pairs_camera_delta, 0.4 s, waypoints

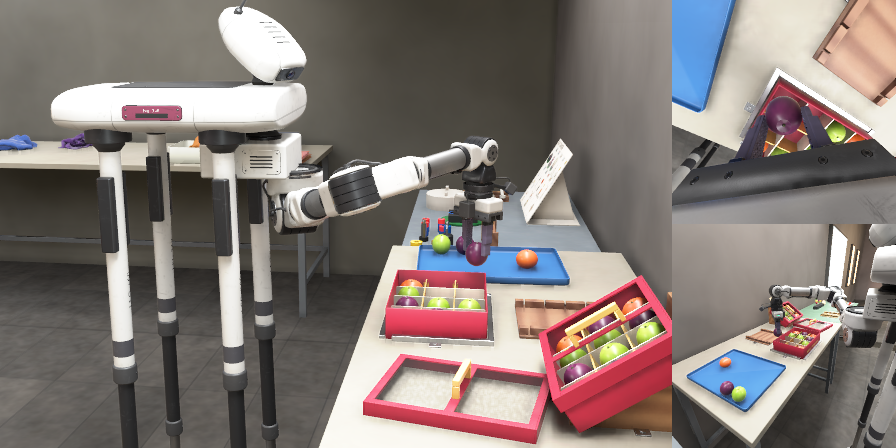R 323 55 1859, 1 97 24, 58 19 -79, 47. Base. Camera 1481, -1 -97 -24

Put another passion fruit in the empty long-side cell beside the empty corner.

position x=-26 y=+33 z=-65 grip=-2 | base forward=+0 left=+0 turn_left=+0.0
